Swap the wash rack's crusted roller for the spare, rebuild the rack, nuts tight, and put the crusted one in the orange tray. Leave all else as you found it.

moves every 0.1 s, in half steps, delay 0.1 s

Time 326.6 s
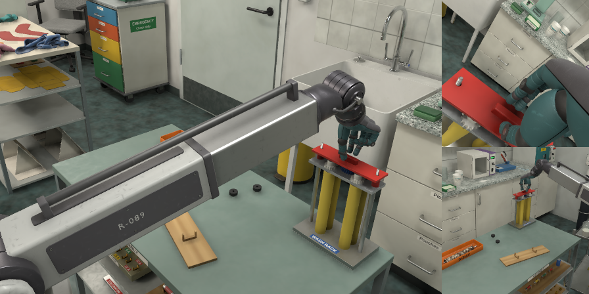C529 R578633484498600503572500569031t515524622i523571624m506571623r492529570l482531563e541586449

R440486567500482500500i501502500r499502504l500501506
R434510575500484500500r500501503
R434526577500486500500r500500502
R436542574500486500500l501501502
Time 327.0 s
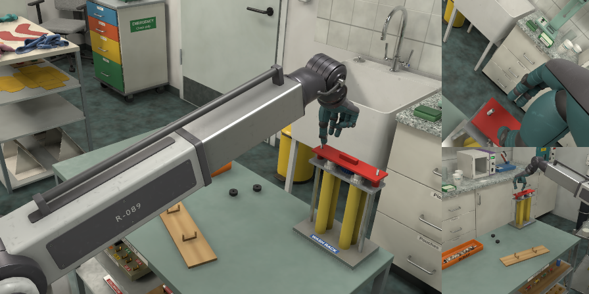C529 R566631499499600502564499577038t515521622i524574623m507574623r491532576l482531569e532587461

R439552570500488500500r500500501
R444560565500488500500
R445568562502488500500
R450574559502488500500
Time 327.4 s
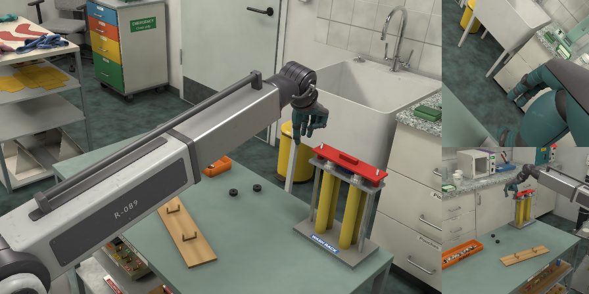C529 R552645516499600501555500583038t515521622i524574623m507574623r491532578l482532570e523598473

R453576553500488500500
R454580551500488500500
R456582550500488500500
R460586549500488500500
